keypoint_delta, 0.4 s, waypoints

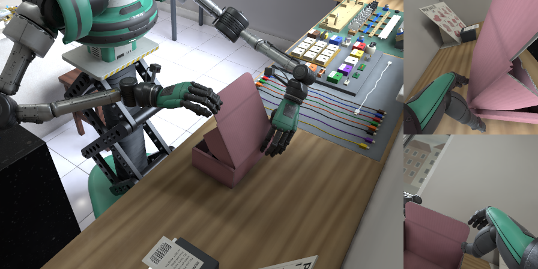R 34 534 700, 84 53 -13, 46 -82 -35, 45, tips 15 17 125, 21 77 126, 4 77 125, -12 77 121, -28 79 109. L 219 713 787, -31 95 11, 23 -3 97, 96, tips 15 12 123, 20 -101 126, 4 -107 125, -13 -107 122, -28 -104 102. Base. Camera 1535, 1 67 75, 100 -2 0

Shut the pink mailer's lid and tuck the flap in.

R554500567506490496493513506t500508500i500491500m500493500r500493500l500494500 L500500500500501496500500505t500499500i500496498m500500500r500500500l500500500 B500500500
